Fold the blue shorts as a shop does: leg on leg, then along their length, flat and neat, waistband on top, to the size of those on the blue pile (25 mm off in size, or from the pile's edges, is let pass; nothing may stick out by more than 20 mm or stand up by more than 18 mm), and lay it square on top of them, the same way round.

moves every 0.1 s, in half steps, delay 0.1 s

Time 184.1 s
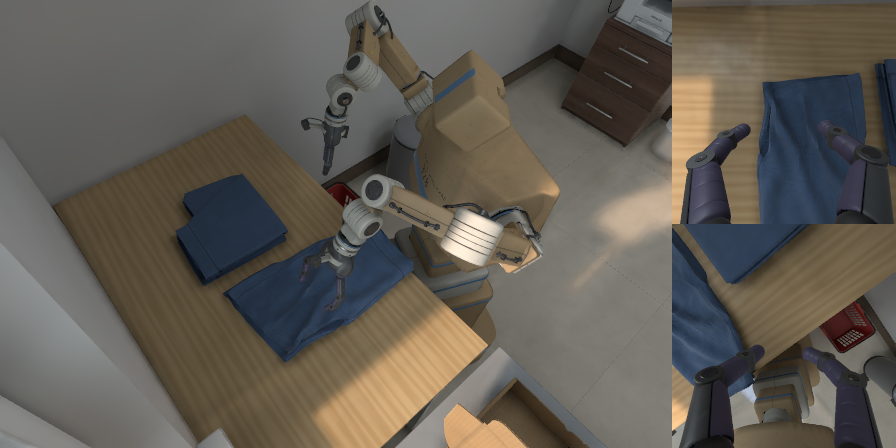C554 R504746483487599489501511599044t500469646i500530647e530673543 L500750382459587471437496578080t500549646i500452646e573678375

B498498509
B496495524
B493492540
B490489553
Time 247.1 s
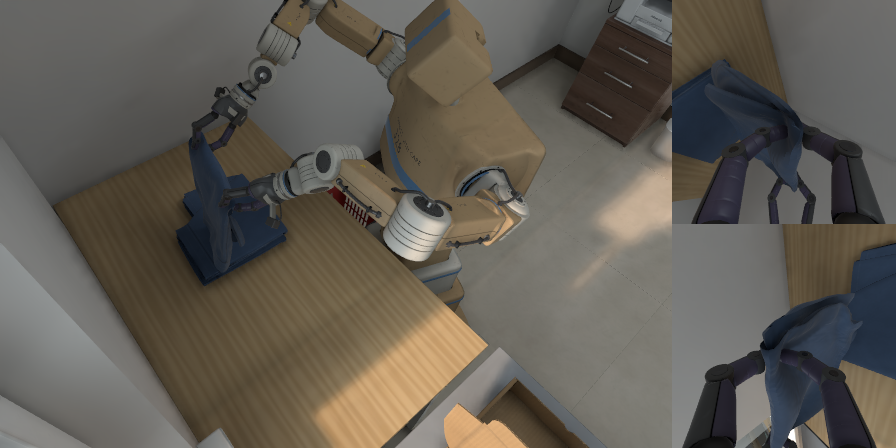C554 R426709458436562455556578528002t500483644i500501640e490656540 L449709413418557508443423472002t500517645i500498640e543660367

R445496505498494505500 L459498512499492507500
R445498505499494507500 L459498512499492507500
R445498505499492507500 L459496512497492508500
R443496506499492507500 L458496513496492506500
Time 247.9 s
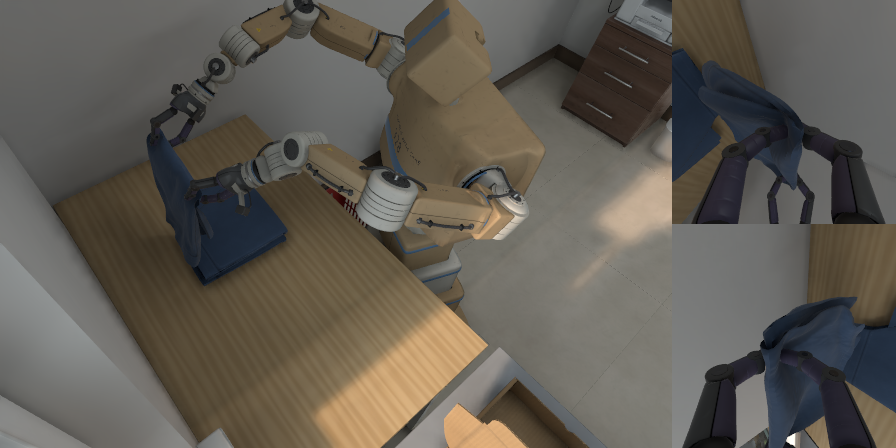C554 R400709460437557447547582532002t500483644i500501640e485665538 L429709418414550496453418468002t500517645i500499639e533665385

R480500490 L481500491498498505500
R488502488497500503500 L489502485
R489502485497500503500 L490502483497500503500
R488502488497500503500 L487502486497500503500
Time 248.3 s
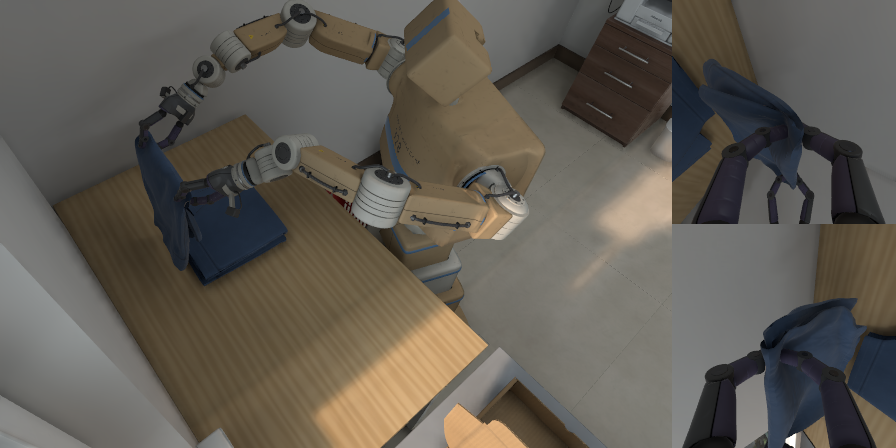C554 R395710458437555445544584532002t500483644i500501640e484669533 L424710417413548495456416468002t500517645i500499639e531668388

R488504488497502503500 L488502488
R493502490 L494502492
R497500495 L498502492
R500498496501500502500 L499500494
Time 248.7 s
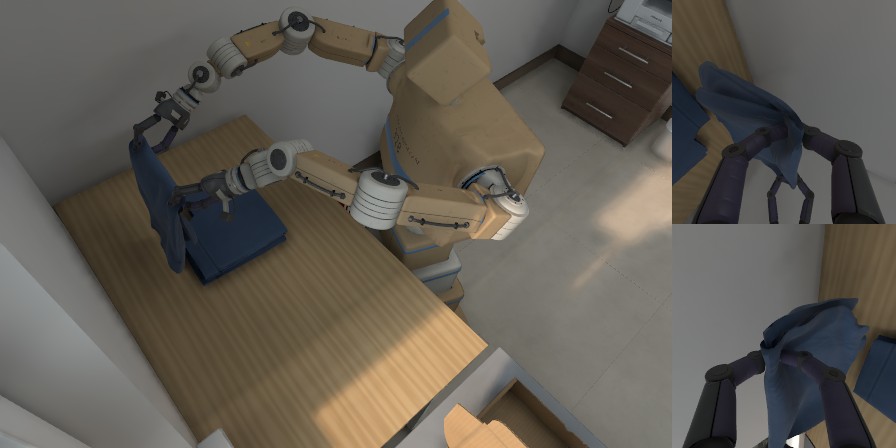C554 R392711456435553445543585531002t500483644i500501640e483671529 L421711415412547494456415469002t500517645i500499639e530670389

R500498496 L499500494501500502500
L501498497
hold
R504496500
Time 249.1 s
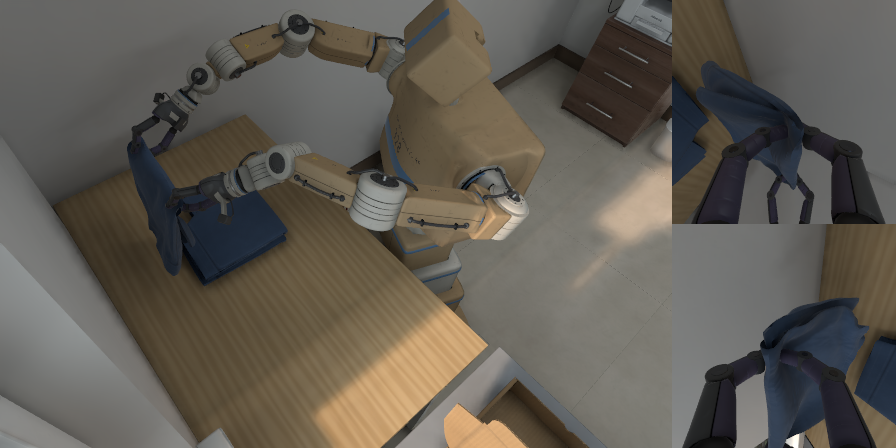C554 R391712455435553445543585531002t500483644i500501640e483672527 L420712414412547494457415469002t500517645i500499639e529671389

hold
hold
hold
L505496497
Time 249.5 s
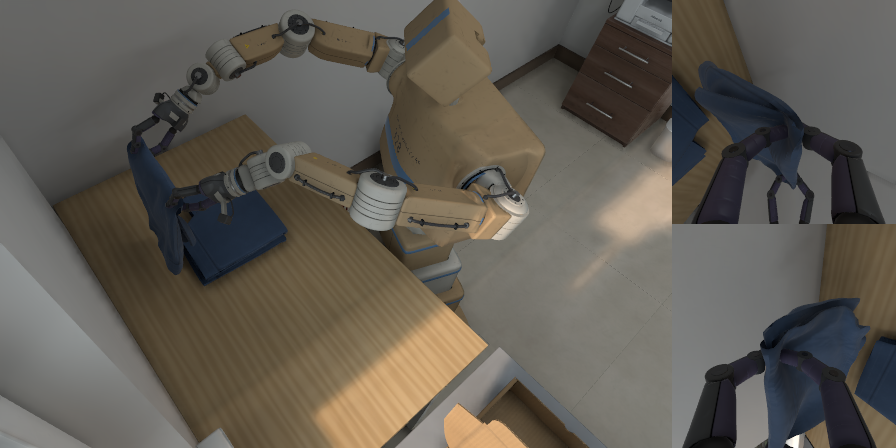C554 R391712455435553445543585531002t500483644i500501640e483672527 L420712414412547494457415469002t500517645i500499639e529671389

R506496499 L507496497
hold
hold
hold
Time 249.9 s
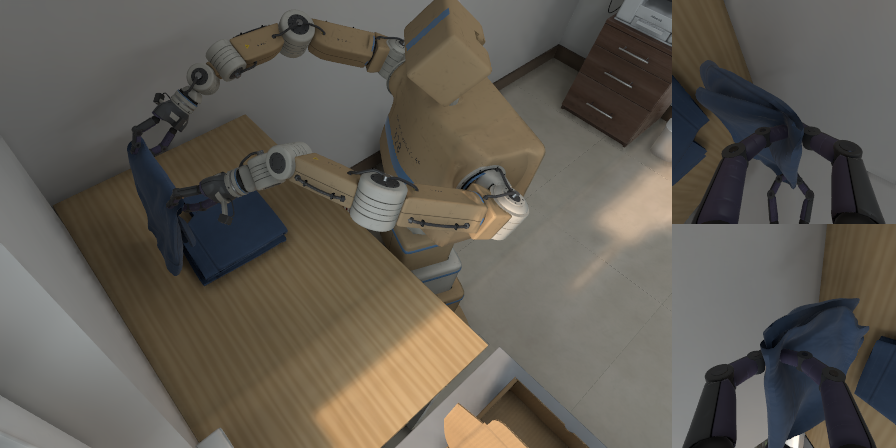C554 R391712455435553445543585531002t500483644i500501640e483672527 L421712414412547494457415469002t500517645i500499639e530670388

hold
hold
hold
hold
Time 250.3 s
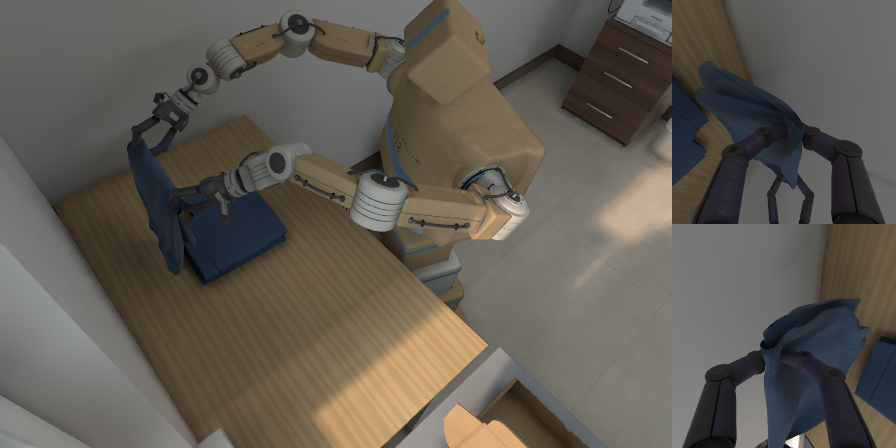C554 R391712455435553445543585531002t500483644i500501640e483672527 L421712414412547494457415469002t500517645i500499639e530670388

hold
hold
hold
hold
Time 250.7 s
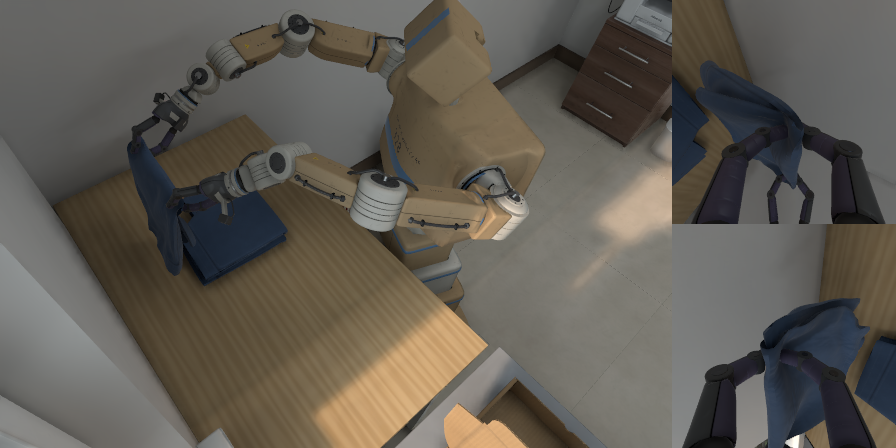C554 R391712455435553445543585531002t500483644i500501640e483672527 L421712414412547494457415469002t500517645i500499639e530670388

hold
R510506498502500499500 L507506497500500500500
R514516498501500497500 L511516495501500497500
R514520496503498497500 L514520491503500497500e499506494
R514520496503498497500 L515520493503500497500
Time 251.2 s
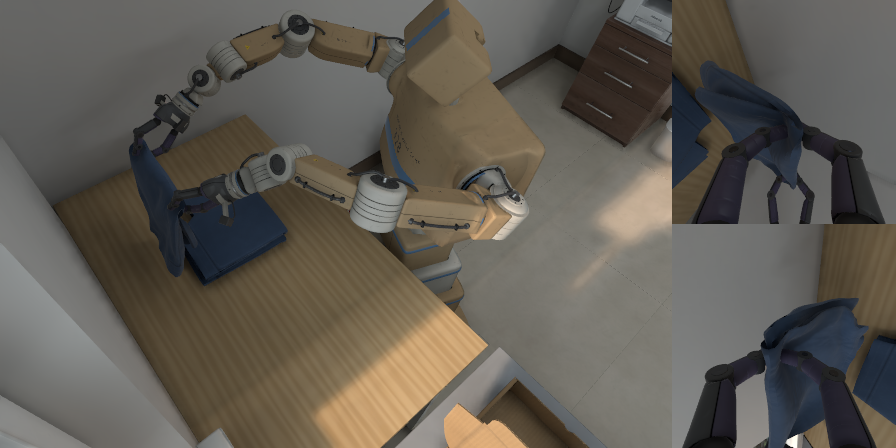C554 R392714455436554445544584531002t500483644i500501640e483673527 L421714413412548494456416469002t500517645i500499639e530671388

R514520496503500497500 L513518494503500497500
R514520498503500497500 L514520496503500497500
R520524504503500497500 L519524502503500497500
R524530513503500497500 L524530509503500497500
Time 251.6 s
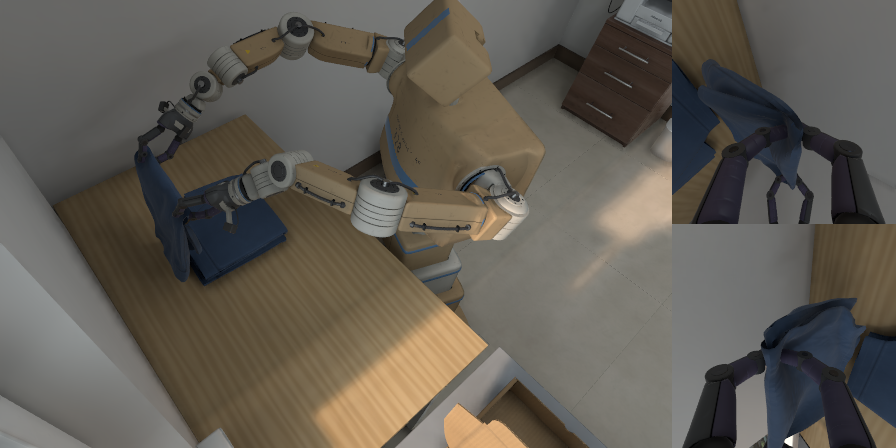C554 R394719454438557446546582534002t500483644i500501640e483674527 L423719413414550495454418467002t500517645i500499639e530672385

R525532517503500497500 L526534514503500497500
R525532517502500495500 L525534517503500497500
R527532516504500494500 L525534515505500496500
R527534516505500496500 L526534514505500496500
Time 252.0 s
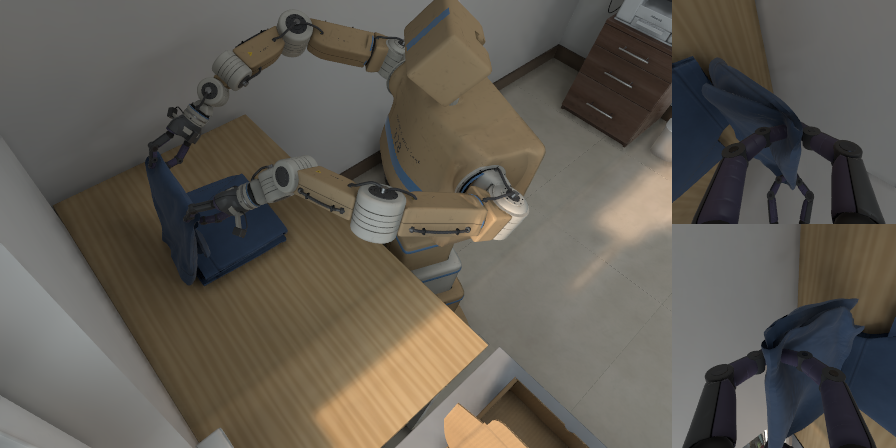C554 R398726457440560447549580535002t500483644i500501640e482675532 L428726415415553496452420465002t500517645i500499639e529674384

R525534517505500496500 L526534514503500497500
R525534517 L525532515502500495500
R527536516503500497500 L527534516504500494500
R525532515504500494500e500504504 L526532514
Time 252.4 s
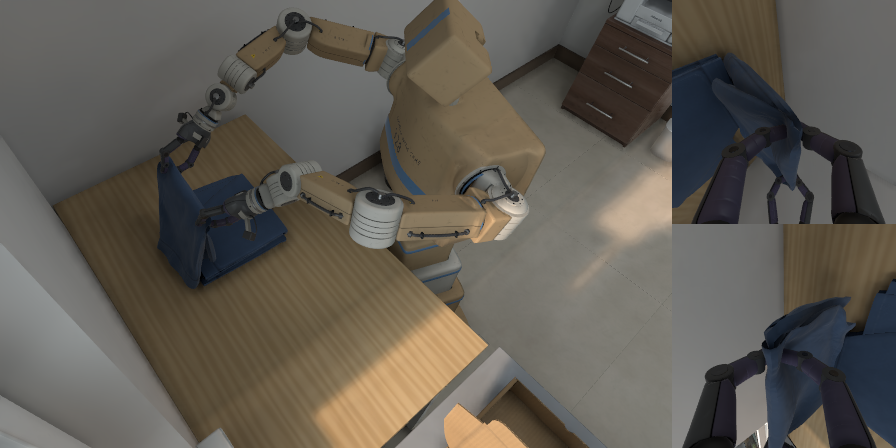C554 R403734461441563449551578537002t500483644i500501640e481677537 L432734419417556498449422463002t500517645i500499640e529677383

R525532515 L526534514503500497500
R525530515503498497500 L525532515505500496500
R528532518504500494500 L528532518504500494500
R531530519504498494500 L531532519504500494500
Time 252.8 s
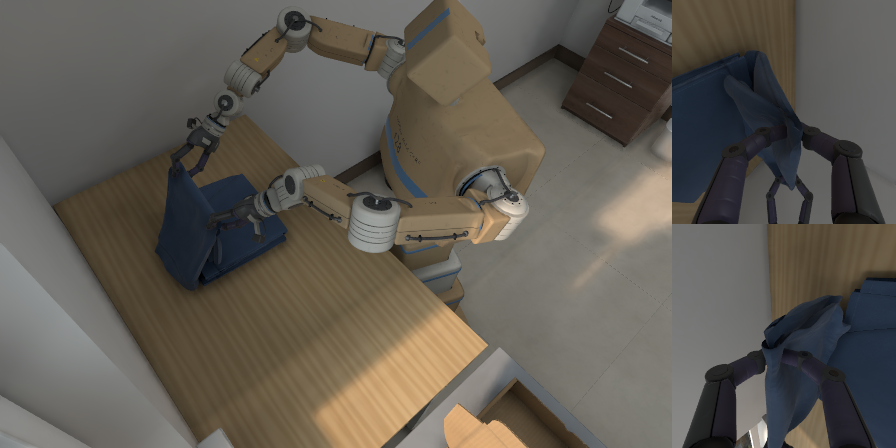C554 R408742464444566450554575539002t500483644i500501640e481678541 L437742422419558499447425461002t500517645i500499640e528681383

R529528520504498494500 L531528519504500494500e495510509
R531530519506498493500 L531530519504500494500
R531528519503500492500 L530528517504500494500
R531530519503498492500 L532530516506500493500
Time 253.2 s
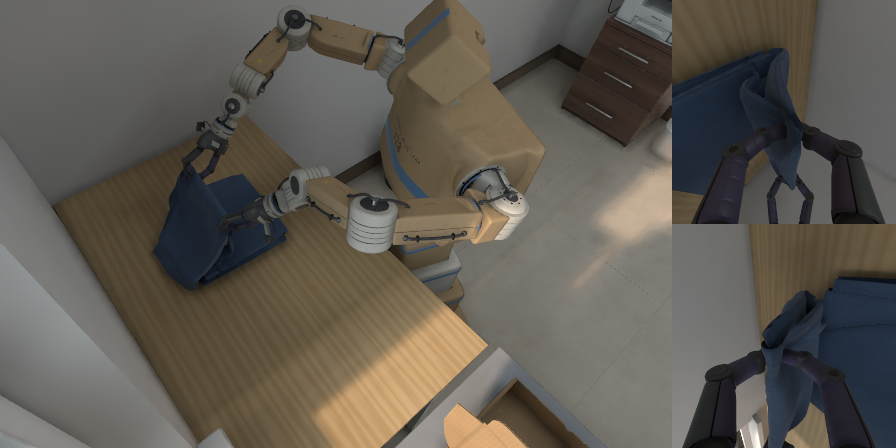C554 R413749468447570452557571541002t500483644i500501640e481679545 L443749427422562500443429459002t500517645i500499640e527683384

R529528520504498494500 L531526519504500494500
R531528519504498494500 L531528519503498492500
R531528519503498492500 L531528519503500492500
R531528519505498491500 L532530521506500493500
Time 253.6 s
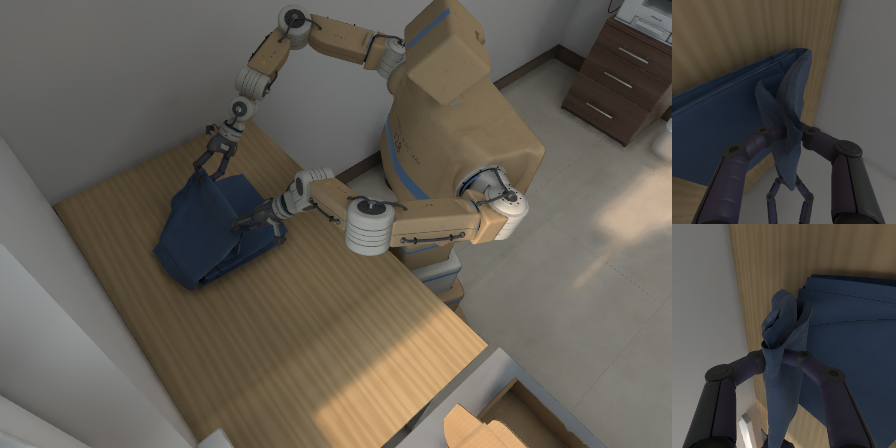C554 R419756473451574453560567543002t500483644i500501640e482681549 L449756431425566502440433457002t500517645i500498640e527686385

R531526519506500493500 L531526519506500493500
R531524519504500494500 L530522517504498494500
R531522519503498492500e500520515 L531522519503498492500
R529522520505498491500e501518513 L531522519503500492500
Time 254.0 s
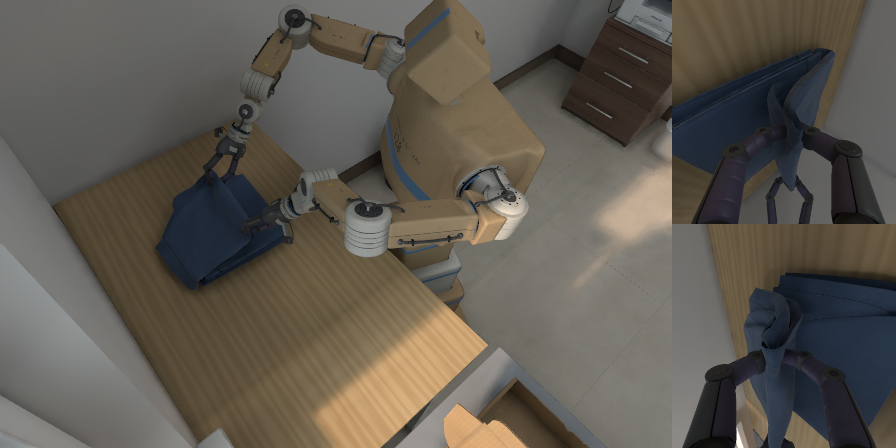C554 R425763477456577455563563545002t500483644i500501640e482683552 L455763435428570504437437454002t500517645i500498640e526690387

R529522520505498491500 L531522519506500493500e500512509
R529520520506500493500 L530522517506500493500
R529520520506500493500 L531520519503500492500
R528522518503500492500 L531522519503498492500
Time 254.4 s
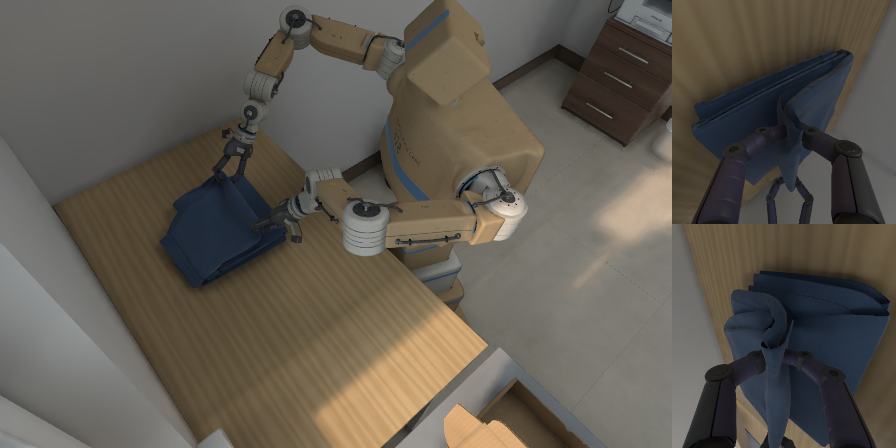C554 R431768482461581457566558548002t500483644i500501640e483685555 L461768440432573506434442452002t500517645i500498640e525692389

R525516517504498494500 L525516517504500494500
R522508514505500496500 L522510514505500496500
R521506512505500496500 L520508510505500496500
R520506510502500495500 L520506510503500497500
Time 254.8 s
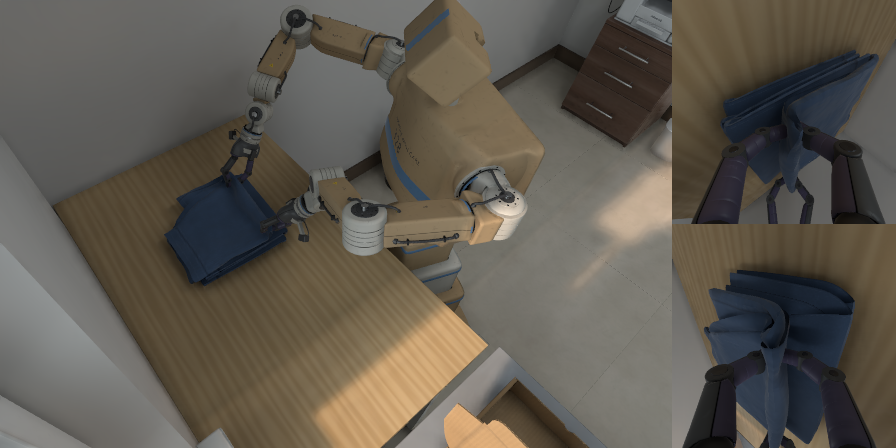C554 R436772485464584459569553550002t500483644i500501640e483686557 L466772444436576507431447451002t500517645i500498640e525695391

R521506512502500495500 L521506512503500497500i500531478
R521506512503500497500 L521506512503500497500
L514504507
R506500504
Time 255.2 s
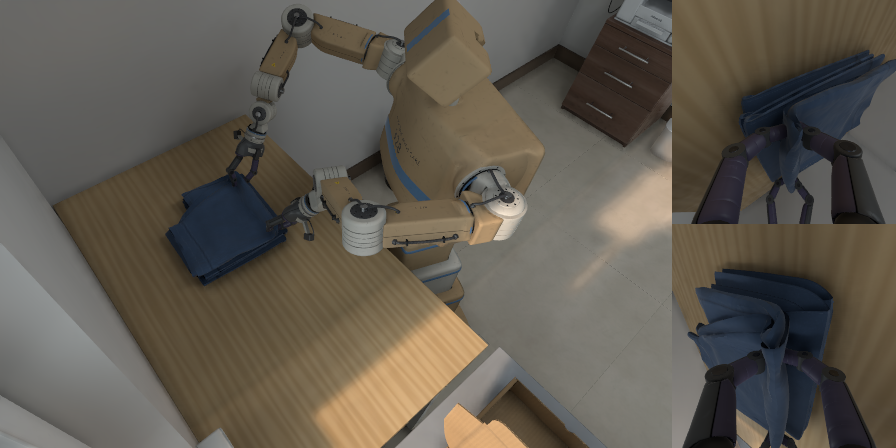C554 R440774488467586460570550550002t500483644i500502640e484686559 L469774446437577509430449449002t500517645i500498640e525697391

R504500500
hold
hold
hold
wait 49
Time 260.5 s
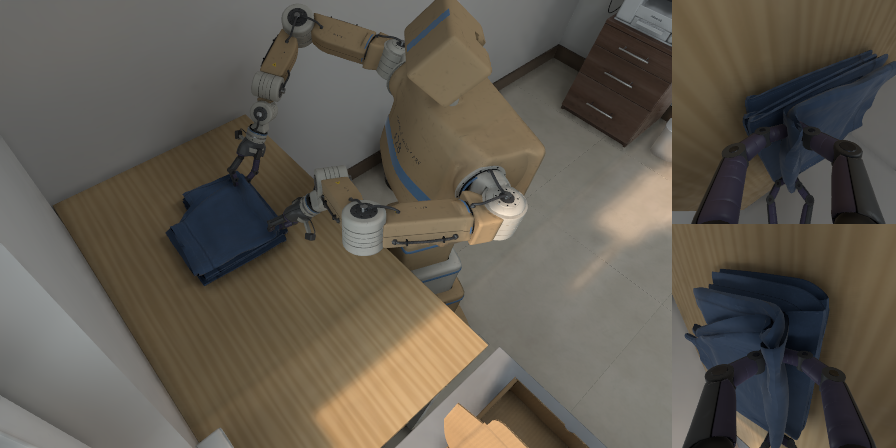C554 R440775488467586461570550550002t500483644i500502640e484686560 L470775446438578509430450450002t500517645i500498640e525697392

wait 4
R506500504 L508498503
R510502507 L511500506
R512504508502500499500 L513502509t500469482
R512504508 L513502509
R513504509 L513502509501500497500
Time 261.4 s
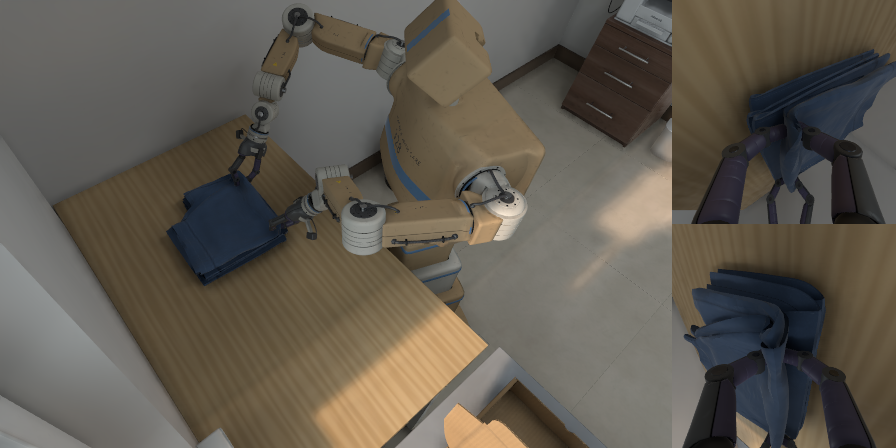C554 R441775489467586461570550551003t500483644i500502641e484686561 L471775448437578509430449450003t500517645i500498640e525697393

R513504509 L512502508
Ri500468476 L511502506
L508502503
hold
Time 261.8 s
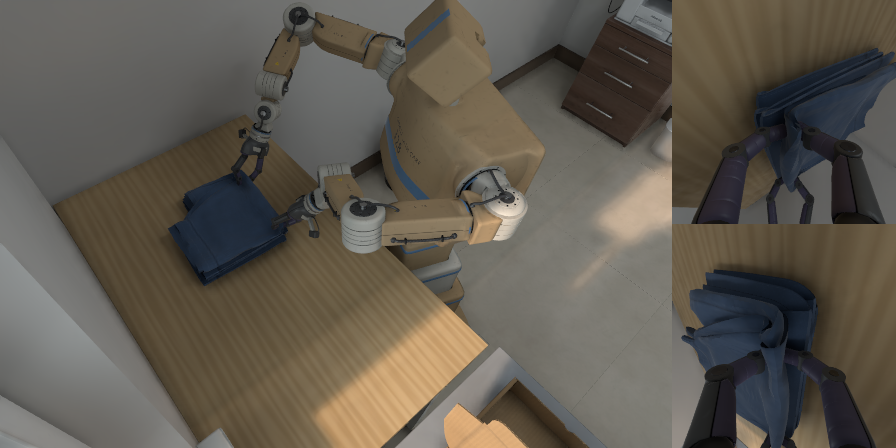C554 R443775490467586461570550551003t500483644i500502641e485687562 L473775449438578509430450449003t500517645i500498641e525698394

Li500532477
R505502502
hold
Lt500468482
R505500502504500498500t500530484i500469477 L505500502t500469483i500530478
Rt500528485i500470479 L505500502503500497500t500471485i500528481
R505498502503500497500t500528486i500471481 L507500501t500473486i500527483
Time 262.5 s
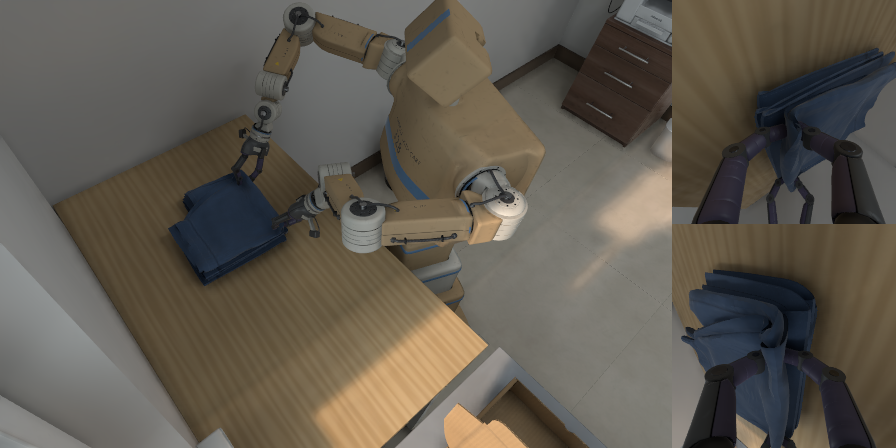C554 R443775491467586461570550551003t500483644i500502641e485687562 L473775449438578509430450449003t500517645i500498641e525698394

R505498502t500523490i500479487 L507498501t500477490i500520489
R505498502t500509497i500498499 Lt500491497i500501500
R505498502504500498500t500499501i500515505 L504498500503500497500t500501501i500485505
R505496502t500496501i500519505 L504498500t500503501i500481505
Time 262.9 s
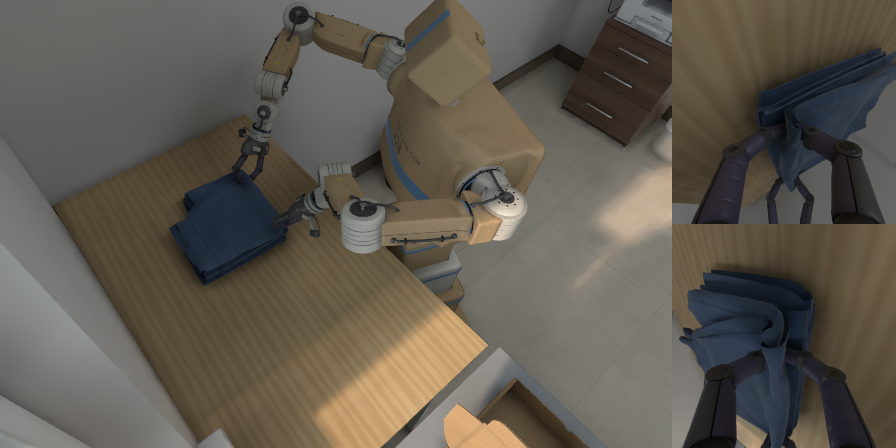C554 R443775491468587462571549551004t500482645i500503642e485686562 L473775450439578510429451449004t500518645i500497642e525698394

R504494500501500497500t500493501i500521504 L504496498t500507501i500479504
R504494498501500497500t500494501i500516502 L504496498502500499500i500480504
R504494500t500494500i500517501 L504496500501500497500t500507500i500477503
R505494502502500499500t500496500i500516501 L505496502t500503500i500478503
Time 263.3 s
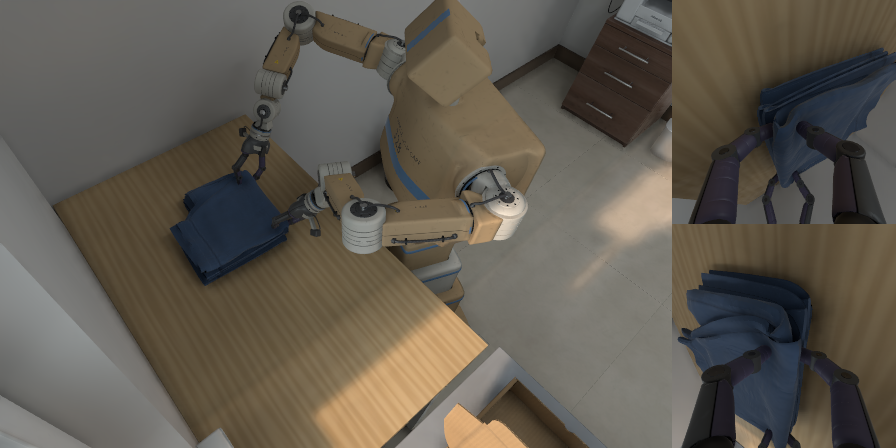C554 R444775492470588463572547552025t500477646i500519646e485685561 L474775450440579511429453448021t500522646i500485645e525697393

R508496503t500496500i500516501 L508496503t500504500i500476502
R507494501502500499500t500495500i500504500 L507496501502500499500t500504500i500485501
R507492501i500497500 L507492501t500505500i500500499
R507492501501500497500t500494500i500498500 L507492501502500499500t500506500
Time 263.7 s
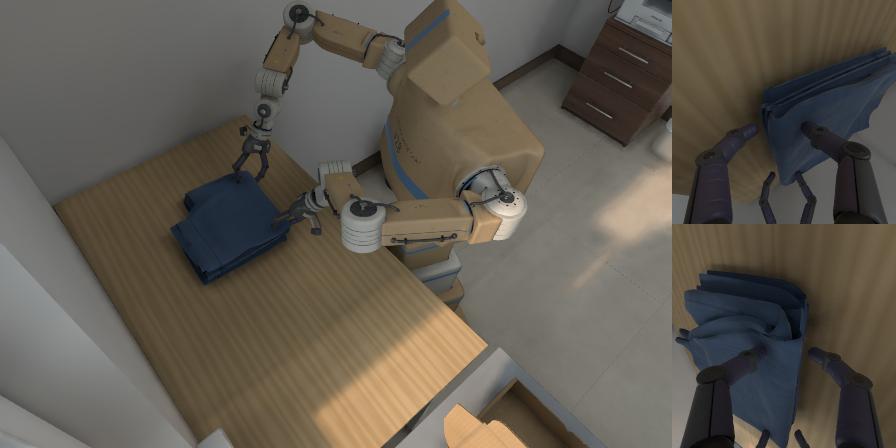C554 R445774492470588464572545553049t500471646i500537647e485685561 L475774451441580511428454448051t500529646i500461647e525697393

R508492503i500499500 L508494503
R508492503502500499500t500494500i500503500 L508494503501500497500t500506500i500499500
R507492501502500499500 L507492501i500499500
R507492501t500496500i500503500 L507490501502500499500t500504500i500498500
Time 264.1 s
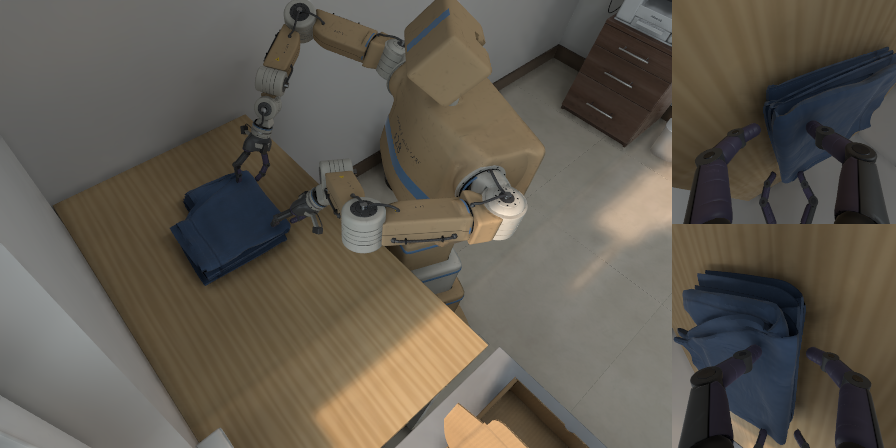C554 R446773493472589465573544553053t500465646i500535647e485684562 L476773451442581512427456448054t500535646i500464647e525697393

R507480501501500497500t500498500i500502500 L505482502502500499500
R504468500503500497500t500498500i500503500 L504468500503500497500t500502500i500498500
R504460500505500496500 L504462500503500497500i500498500
R504458498503500497500 L504460498503500497500i500498500
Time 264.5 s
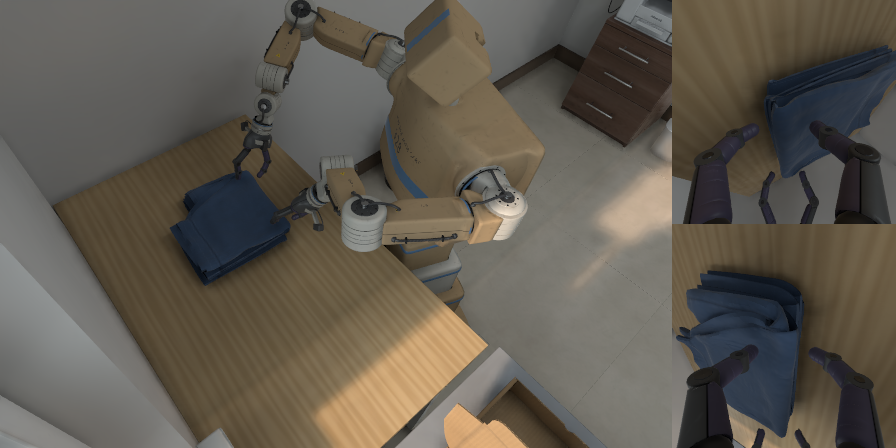C554 R447770494473590466573542553059t500461646i500537647e486681562 L476770452443581513427458447059t500539646i500463647e525694393

R492456493503500497500t500499500 L495456494502500495500t500501500
R482454484504500494500t500499500i500501500 L482452484503500492500t500501500i500498500
R475450479506500493500 L476450480503500492500i500499500
R475450479506500495500t500499500i500501500 L475450479502498495500t500501500i500499500e505466491
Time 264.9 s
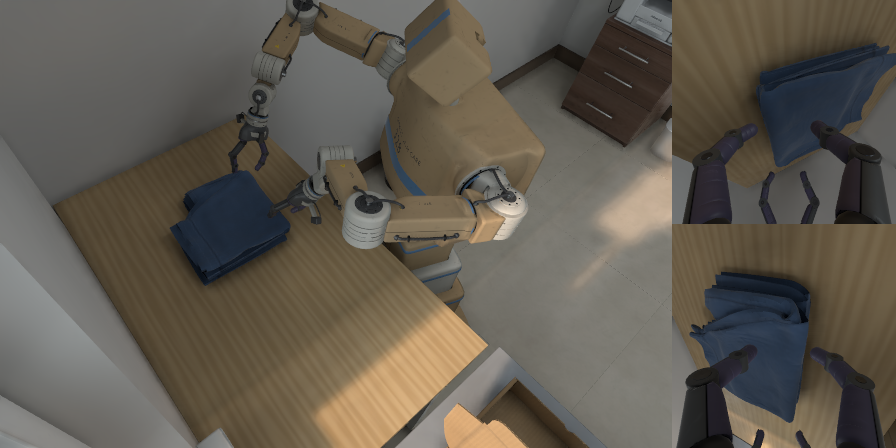C554 R445761492476592468575538554062t500460646i500539647e486676559 L475761451447583515425462446062t500540646i500461647e525689390

R476450480505500496500t500499500i500501500 L475450479502498495500i500499500e506466493
R475448479504500494500t500499500i500502500 L475450479503500492500t500501500
R475450479504500494500t500499500 L476452480503500492500t500501500i500499500
R477452478505500496500i500501500 L477452480502498495500
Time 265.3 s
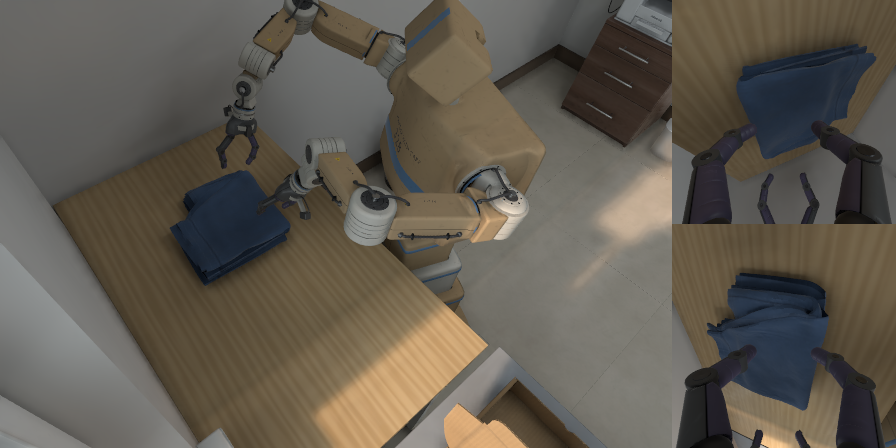C554 R439751488481594471576533556064t500459646i500540647e485670550 L469751446451586516423467445064t500541646i500460647e527682388

R487468486 L487468486
R497484495 L496484495502500499500
hold
L504498498500500500500
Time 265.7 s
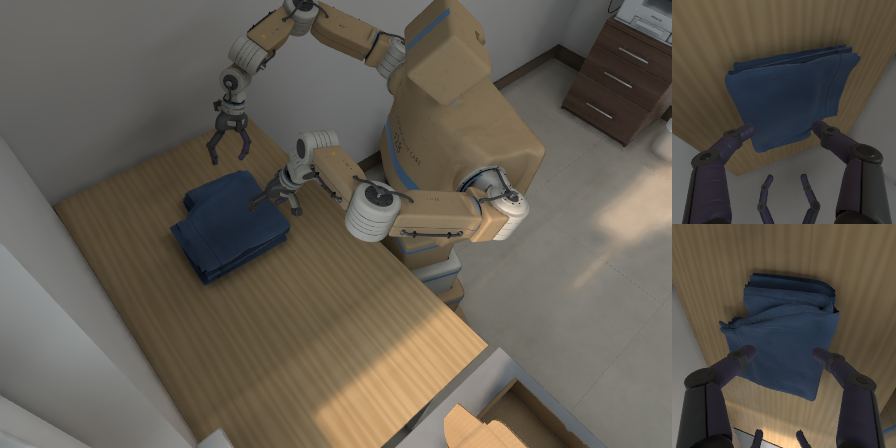C554 R435745485483595473577530556065t500459646i500541647e485667544 L465745444454587517423470444065t500541646i500460646e527678388

L504498498
hold
R504498498
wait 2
R488496488 L490498487498500501500
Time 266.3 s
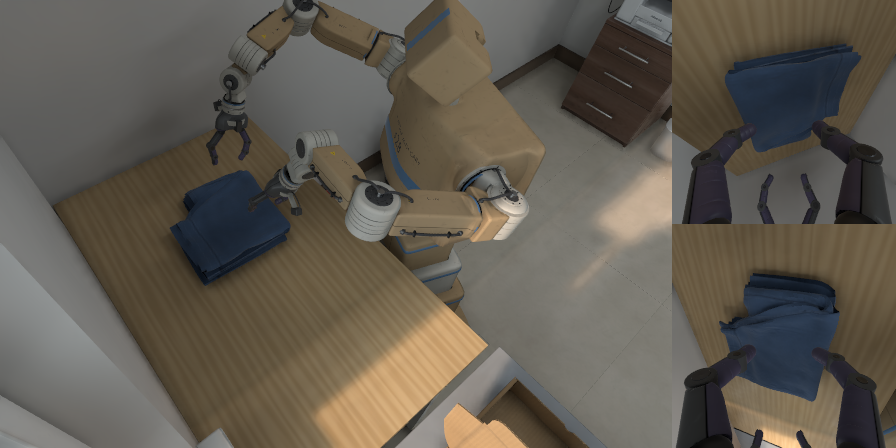C554 R435745485483595473577530556065t500459646i500541647e485667544 L465745444454587517423470444065t500541646i500460646e527678388

R475496479498500501500 L476498476
R470496472 L470496472499500503500
R470496474497500503500 L469496475
R471496476 L470496474497500503500
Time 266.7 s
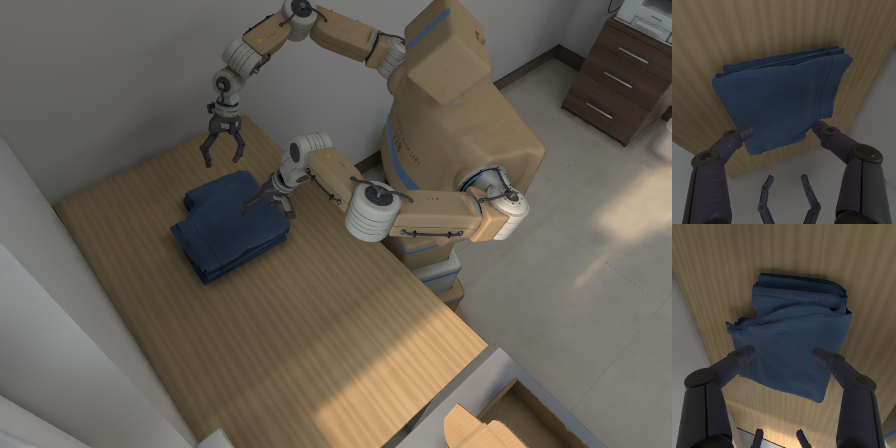C554 R430745481483594472577531556065t500459646i500541647e484668538 L460745440453587516423469445065t500541646i500460646e527678388

R471494476497502503500 L470496474497500503500
R470494474497502503500 L470496474
R471496476 L471496476499498503500
R484496483499500503500 L484496485
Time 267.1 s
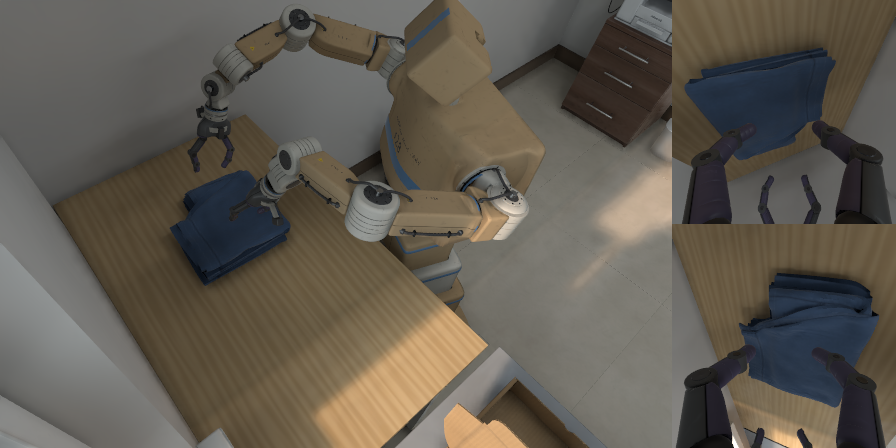C554 R423745476481594470577533555065t500459646i500541647e483671529 L453744435452586515423467445065t500541646i500460646e527679389

R497496495 L497496493499500503500
hold
hold
hold
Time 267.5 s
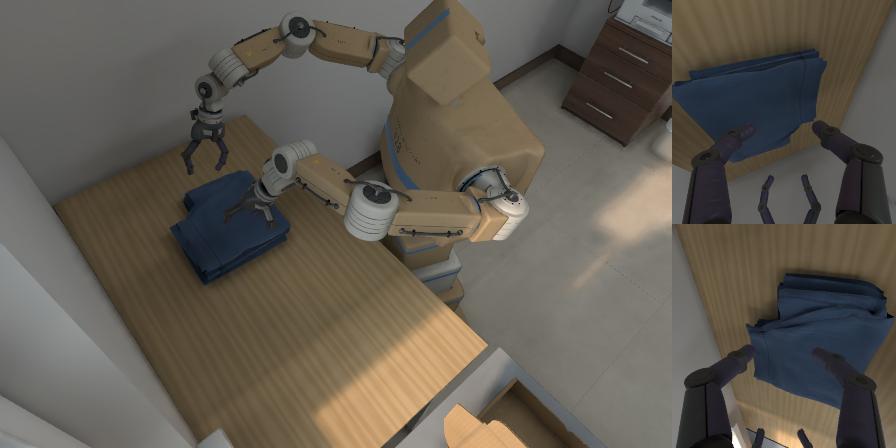C554 R421744474480593470576534555065t500459646i500541647e483672525 L451744433451586514424466445065t500541646i500460646e527679389

hold
hold
R507498501 L504500500
hold
hold
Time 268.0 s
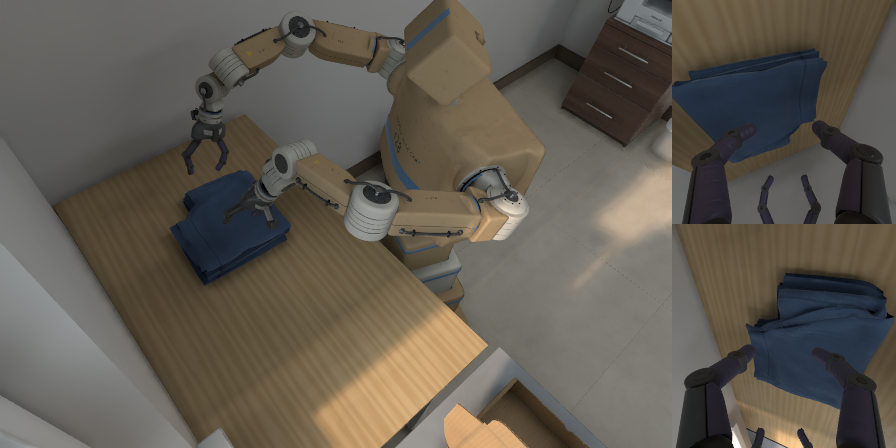C554 R421744474480593470576534555065t500459646i500541647e483672525 L451745433451586514424466445065t500541646i500460646e527679389

hold
B500499504
B501498516
B502496533
B502494548
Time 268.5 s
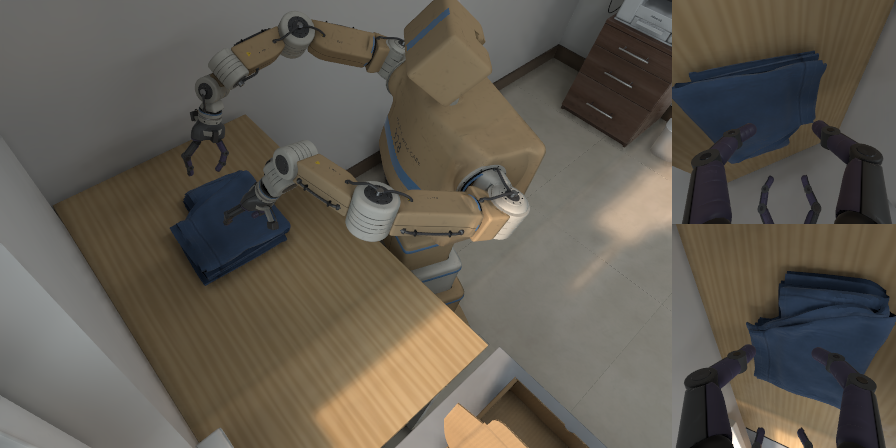C554 R421744472480593470575534556065t500459646i500541647e482672524 L451745431451586513425465444065t500541646i500460646e528679388

L503498497 B502493559
B503492565
B504491568
B503492563
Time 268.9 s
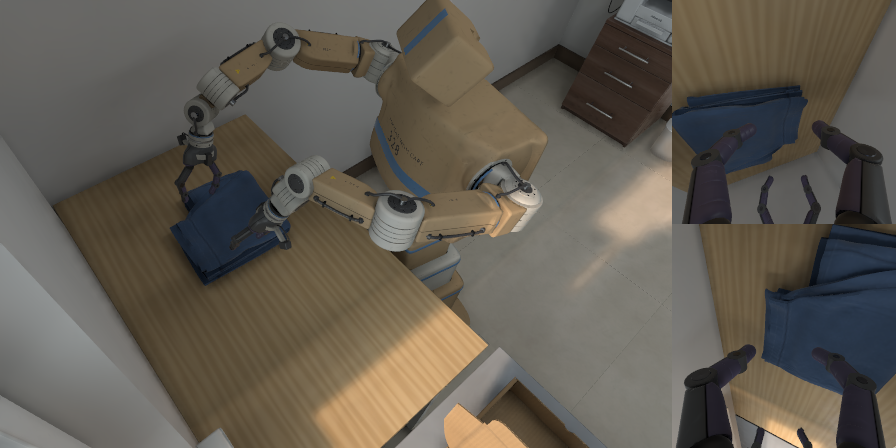C554 R421744447486593467565534568065t500459646i500541647e473672509 L457745412449586505435466432065t500541646i500460646e541679383

B502494554
B502495542
B501497525
hold
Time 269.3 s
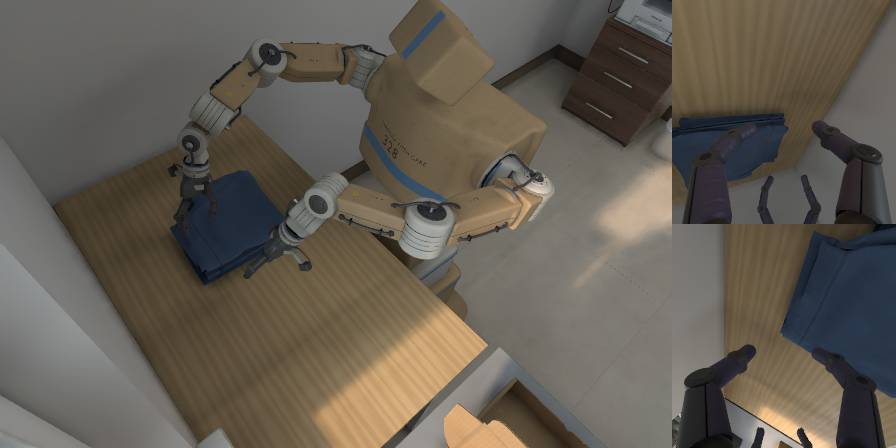C554 R425744424491593465553534578065t500459646i500541647e466672493 L467745395449586497447466422065t500541646i500460646e553679380

hold
hold
hold
R495502509503490507500t500502500i500497500
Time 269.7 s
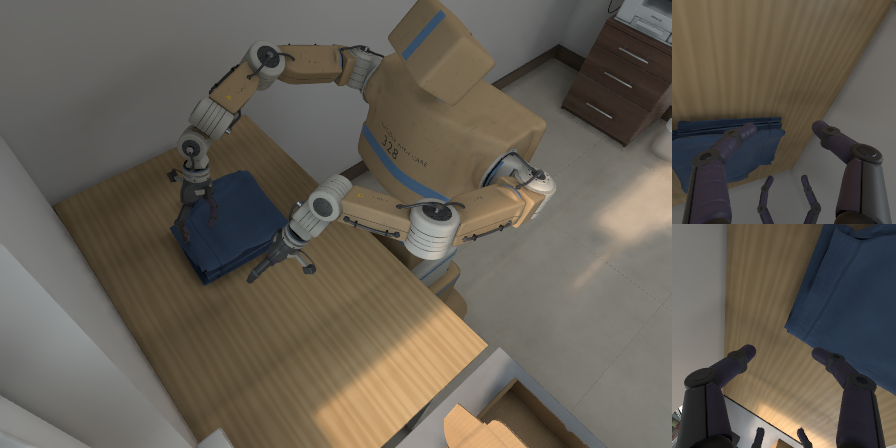C554 R425744422492593465552534578065t500459646i500541647e465672492 L468745394449586496448466422065t500541646i500460646e555679380

R485506516507478515500t500507500i500490499
R480506518508474516500t500505500i500496500
R481506520508474518500t500509499i500488498e500512491
R482506519508474518500t500520495i500472492e498516492
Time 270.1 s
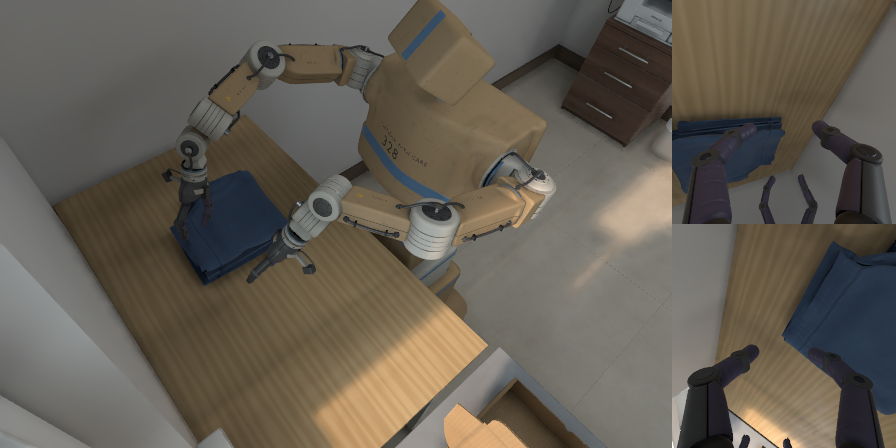C554 R422746424489594467539535585055t500464646i500535646e465672492 L468745394449586496448466422065t500541646i500460646e555679380

R482508519509476515500t500504499i500494499e498518492
R481508520510476517500t500513497i500483496
R481508520508474518500t500495503i500510504
R481508520508474518500t500497502
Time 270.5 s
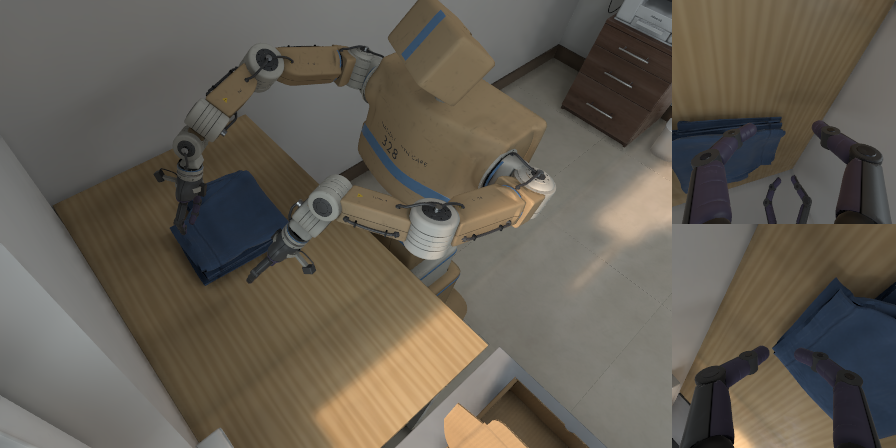C554 R417748428483594471518532593028t500475644i500520644e465674492 L468745394449586496448466422065t500541646i500460646e555679380

R481508520508474516500t500496502i500507503e494518501
R482506519508476516500t500500501i500502501
R482508519508476516500t500504500i500497500
R482506519508474518500t500503499i500494499e495512503
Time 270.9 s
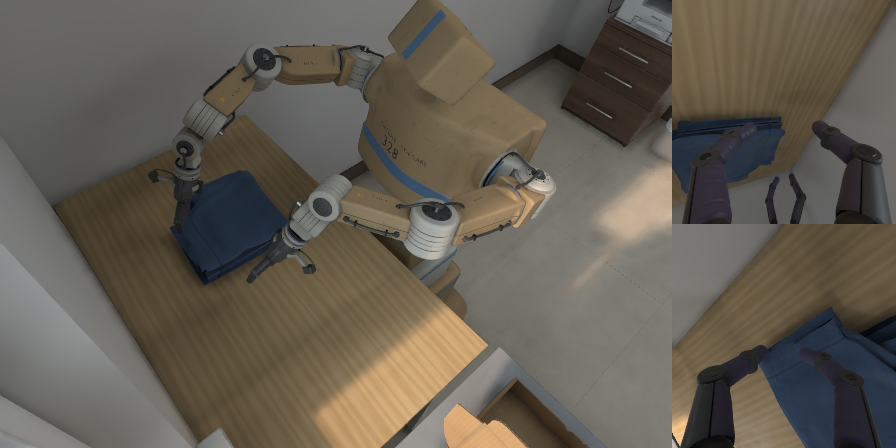C554 R411750432477593472496528596035t500474646i500525646e463675495 L468745394449586496448466422065t500541646i500460646e555679380

R482506519508474518500t500513496i500481494e492518506
R481508520508474518500t500502500i500498500
R481508520508474518500t500509498i500488496
R481508520508476516500t500499502i500503503
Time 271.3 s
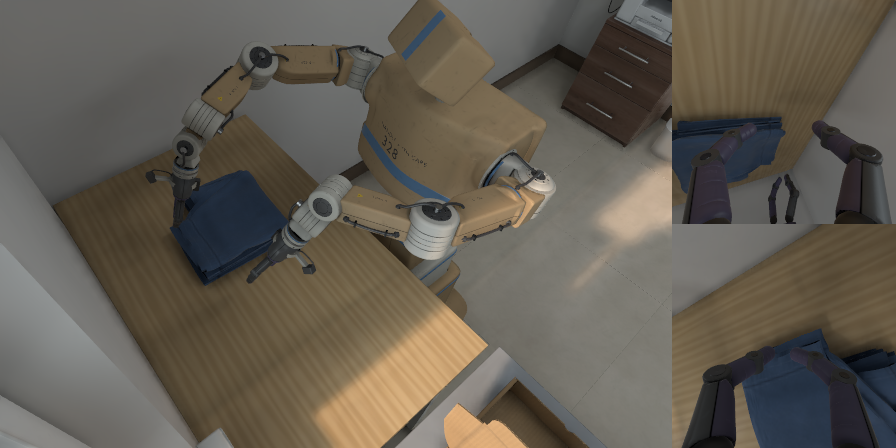C554 R406752436470591473474520595014t500483644i500513643e461676498 L468745394449586496448466422065t500541646i500460646e555679380

R482508519509476515500t500501501i500500502e493514510
R482508519509474515500t500500502i500502503
R481508520508474518500t500503501i500498501
R479506521508474518500t500504501i500496501
